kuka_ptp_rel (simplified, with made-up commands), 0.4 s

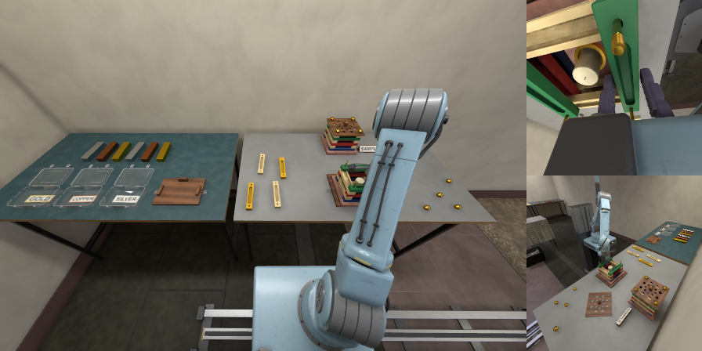R joints 17 39 -22 104 9 48 28, 492 -265 114, 0 1 -100, -100 1 0, 33. Torso joints 508. Base. Camera 18 184 713, 66 0 -75, 0 -100 0

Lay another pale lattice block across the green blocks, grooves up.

PTP_REL {A1 -1.88, A2 -4.26, A3 -1.32, A4 -0.82, A5 -4.32, A6 5.65, A7 -0.60}
